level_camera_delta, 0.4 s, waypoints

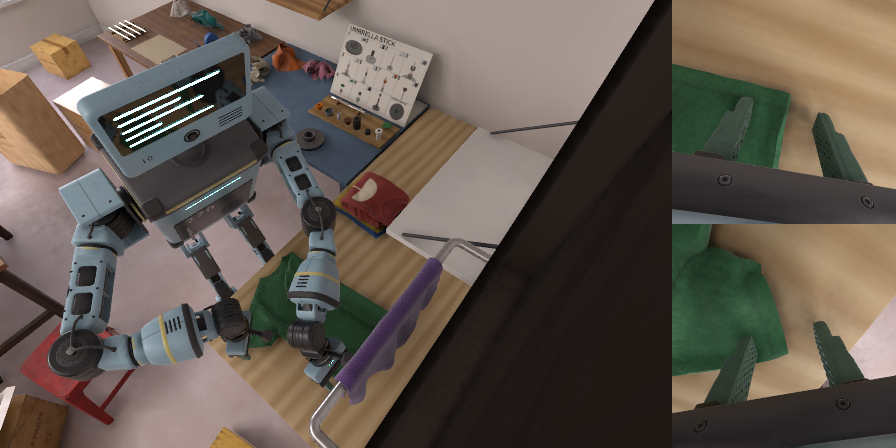R -293 1054 334, -1 100 -1, 0 -1 -100, 53. L -23 1054 235, 39 86 -31, -60 -1 -80, 56. Base. Camera 1854, -3 81 58, 100 4 0

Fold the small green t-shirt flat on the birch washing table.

R501503500 L500503500 B500500500
